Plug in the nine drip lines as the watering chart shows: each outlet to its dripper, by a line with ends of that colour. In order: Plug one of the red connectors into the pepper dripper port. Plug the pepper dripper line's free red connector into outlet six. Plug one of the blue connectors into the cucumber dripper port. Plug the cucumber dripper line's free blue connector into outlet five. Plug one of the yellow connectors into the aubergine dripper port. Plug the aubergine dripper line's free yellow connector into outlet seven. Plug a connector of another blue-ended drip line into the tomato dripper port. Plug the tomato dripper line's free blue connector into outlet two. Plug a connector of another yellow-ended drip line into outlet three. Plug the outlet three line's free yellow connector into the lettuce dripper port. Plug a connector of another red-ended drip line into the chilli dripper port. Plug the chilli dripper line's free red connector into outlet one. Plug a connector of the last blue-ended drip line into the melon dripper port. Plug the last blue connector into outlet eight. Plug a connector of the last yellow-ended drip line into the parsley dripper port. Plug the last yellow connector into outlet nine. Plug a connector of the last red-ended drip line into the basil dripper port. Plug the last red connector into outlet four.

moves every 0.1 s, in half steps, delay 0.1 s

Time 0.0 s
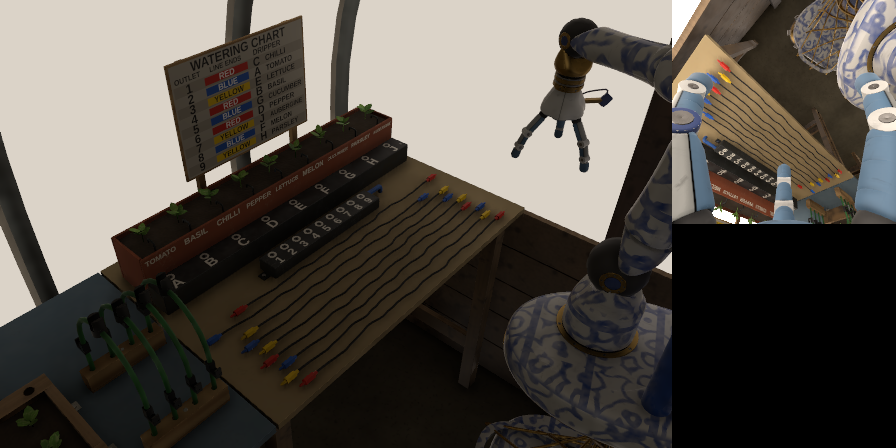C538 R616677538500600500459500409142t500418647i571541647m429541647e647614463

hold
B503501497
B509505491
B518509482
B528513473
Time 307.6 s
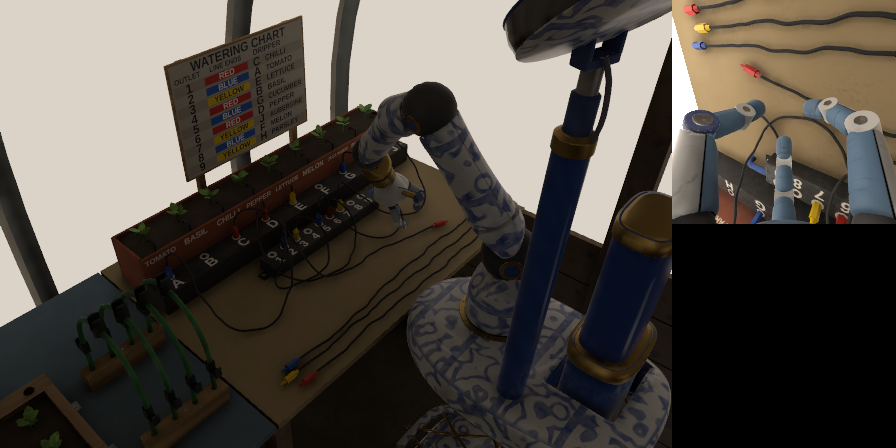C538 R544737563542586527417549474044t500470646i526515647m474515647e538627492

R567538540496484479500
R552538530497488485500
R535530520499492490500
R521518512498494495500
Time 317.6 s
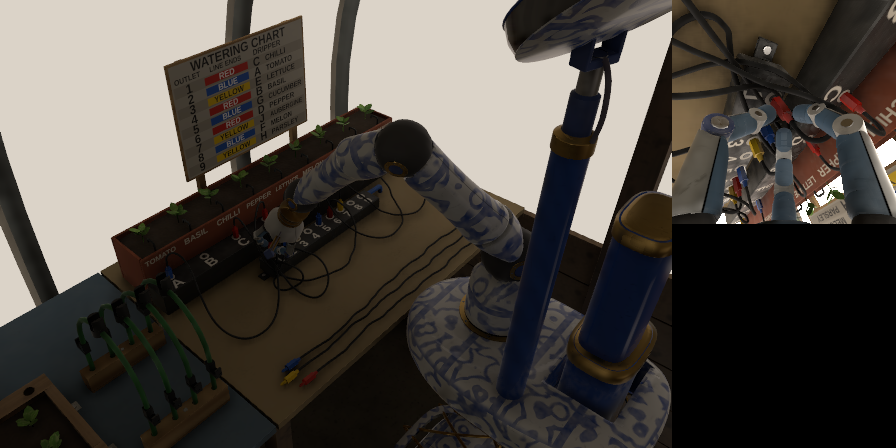C538 R459740537465585540444447564020t500482647i516510647m485509646e527634472

Ri490494495m510494495
Ri490494495m510494495
Ri490494494m510495494
Ri490495494m510496494
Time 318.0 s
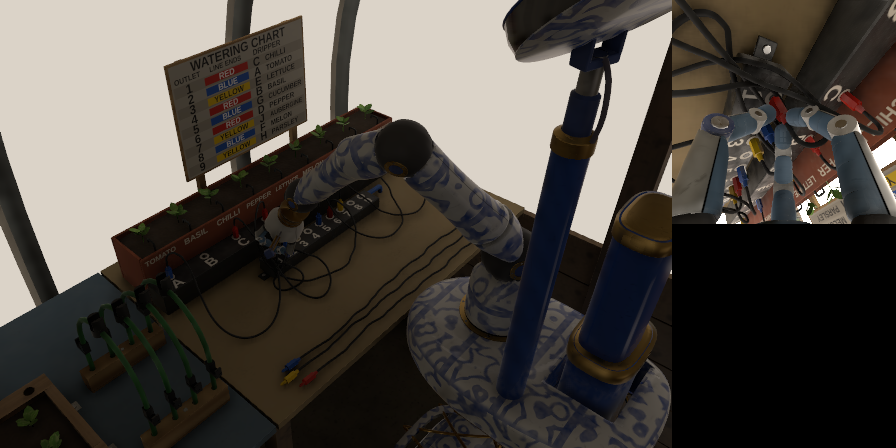C538 R459740537465585540444447564010t500482647i511505644m491504643e527634472

Ri490497494m510497494
hold
hold
hold
R497510501
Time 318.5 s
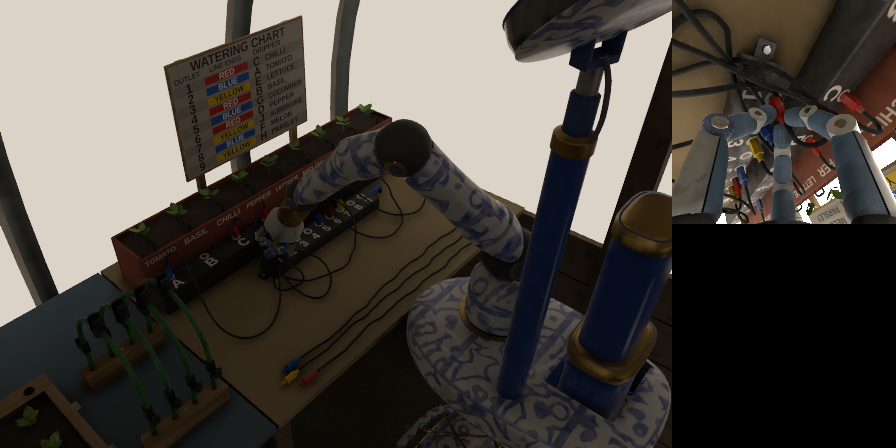C538 R459740537465585540444447564009t500482647i510503643m492502642e527634472

R495522502
R497528501
R500532500
R500532500i493497497m507497497
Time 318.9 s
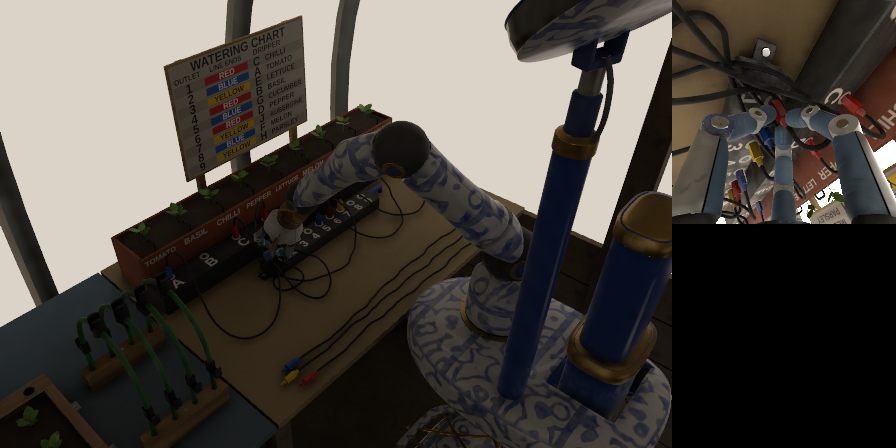C538 R458742538465584541445446564010t500482647i510505642m492504641e525635472

R500532500
hold
R500522500
R496522502
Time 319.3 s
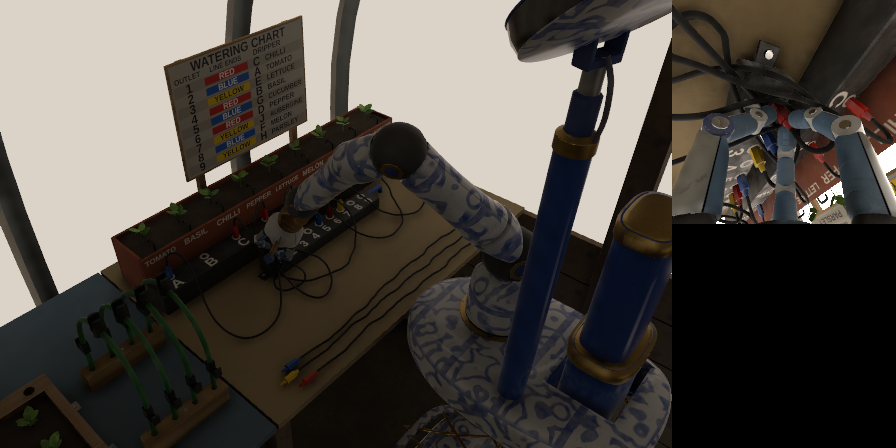C538 R458744538464584541445446563011t500483646i510508643m492507641e525636473

hold
R496522502
R496520502
R497510501
R497500501
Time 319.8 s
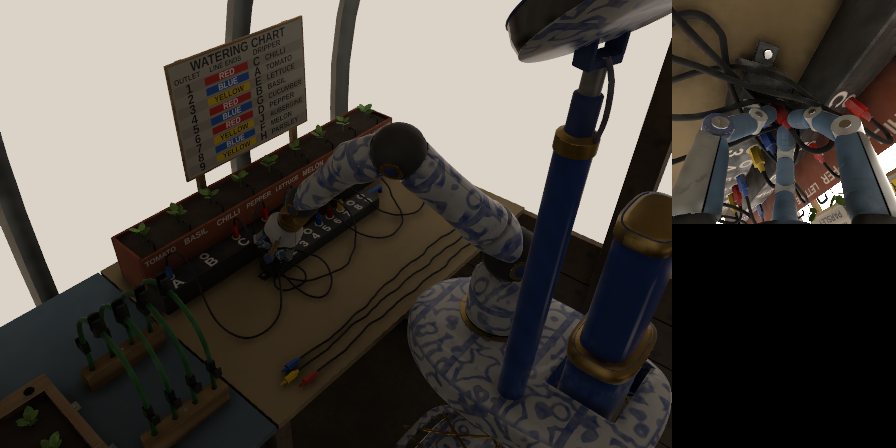C538 R458743538464584541445446564011t500483646i510507642m492506641e524636473

R500492500
R500486500
R500488500i493498497m508498496
Ri494499497m508500496
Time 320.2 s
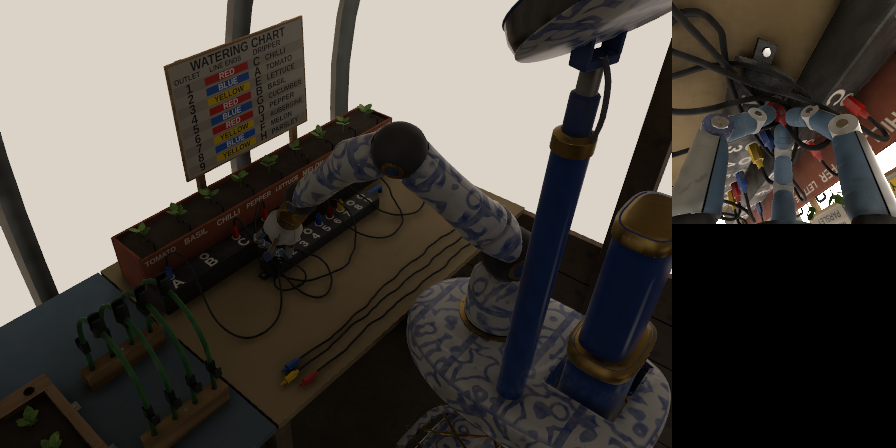C538 R458742538466585540444447564010t500482647i511504643m492503642e525635472

hold
Ri494498498m508500497
Rm507500497
hold
R498496499
hold
R501496498
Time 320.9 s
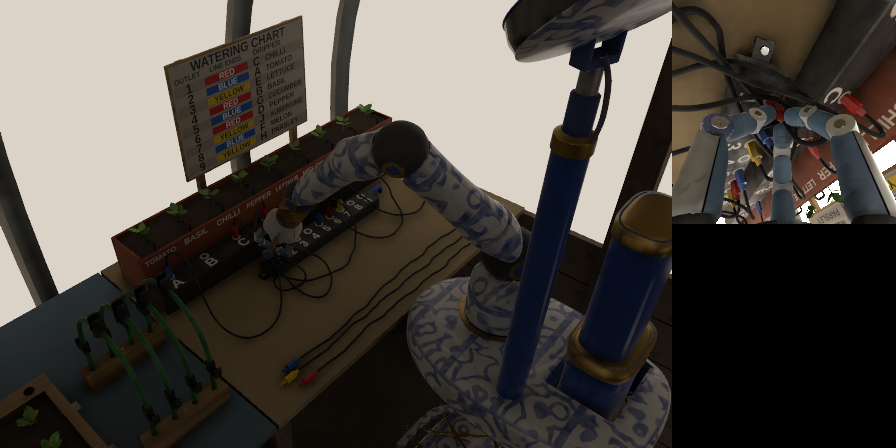C538 R458741538465585540444447564009t500482647i510503644m492502642e526635472

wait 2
Rm506499497
Rt500497500i510509503m488510505
R500500500i511510504m486512506
R501502498i512511503m485513505
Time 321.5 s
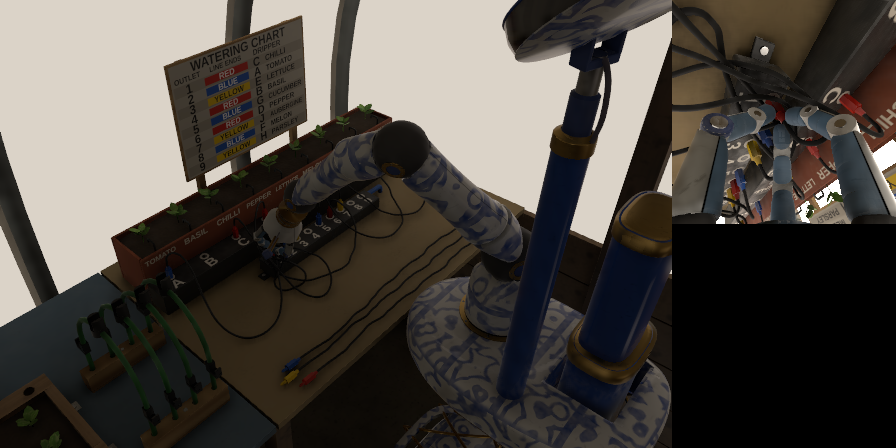C538 R458741538465585540444447564014t500481647i513506645m489504644e526635472

R503506499i505504501m488510503
R506500497m491508502
R513492489
R521484480i498498500m495503502
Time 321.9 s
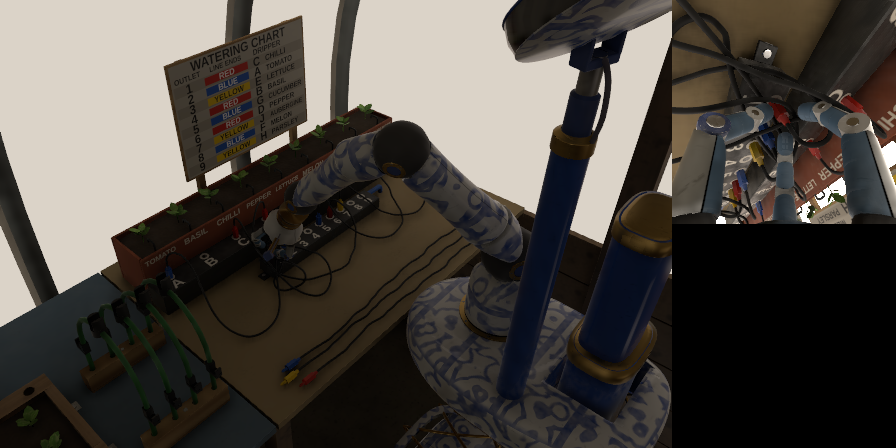C538 R459741537465585540444447564031t500479647i521513647m479514647e526634472

R527478469m496501501
R527478469m500499501
R521484475m505495499
R513490485m506495498
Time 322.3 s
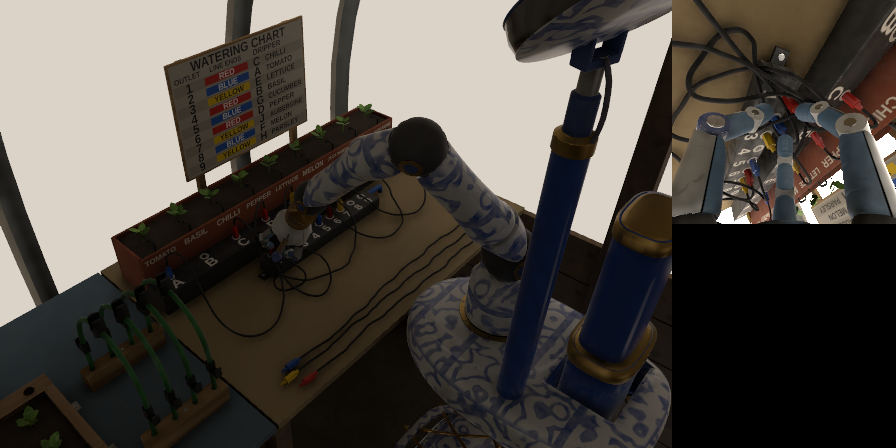C538 R464737531465585540444447564032t500479647i519511647m476516649e532630467

hold
Rm503498499
hold
hold
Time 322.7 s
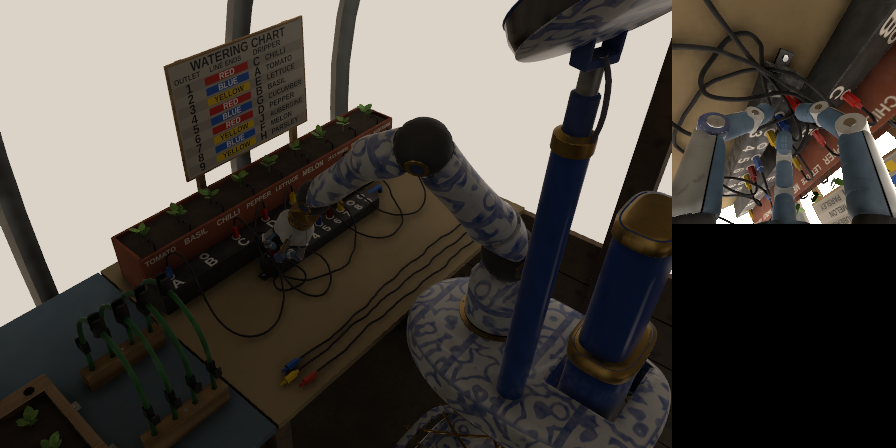C538 R465736529465585540444447564027t500479647i519511647m481511647e534629465

hold
hold
hold
R500502500
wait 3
R512490502499496497500t500495500i504502500m496502500
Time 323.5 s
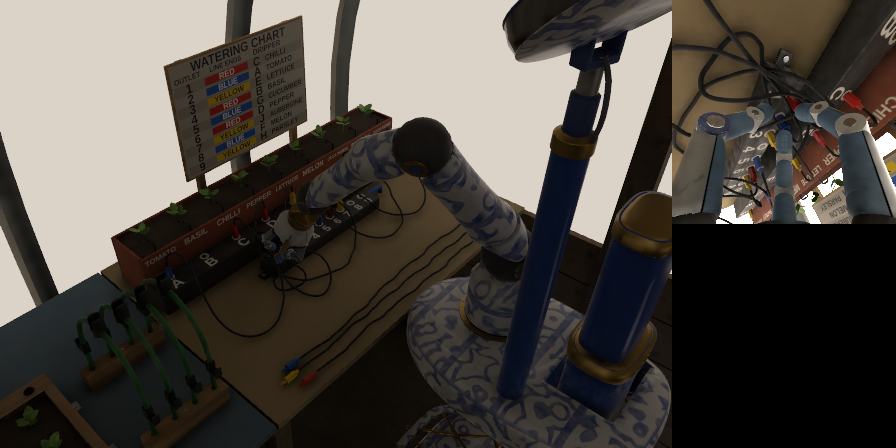C538 R465736529465585540444447564027t500479647i519511647m482511647e534629465

R528480504498490492500t500491500i507504500m492504500
R546468508498482483500
R562458512498476476500
R580456520499468469500
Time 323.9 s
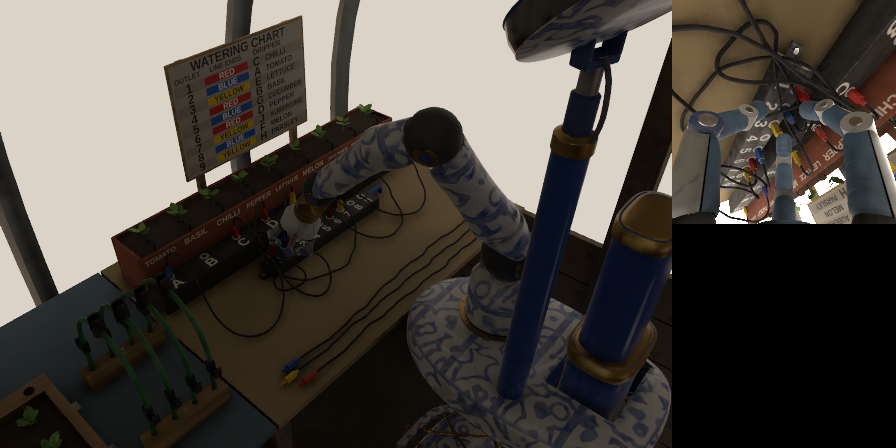C538 R471732530468587537436451560040t500472647i524514647m476514647e539625468

R593462530499464465500
R599480540501462462500
R601494548503462458500
R601506553504462456500
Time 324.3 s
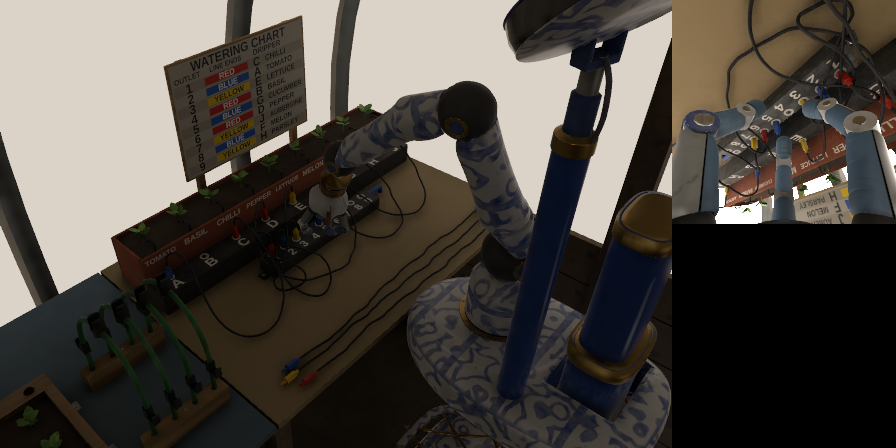C538 R491725536481594530413470539044t500470647i526515647m474515647e553618475

R602514555504464456500e492504514
R603516558504466456500
R603516558505466455500
R603516558504468456500
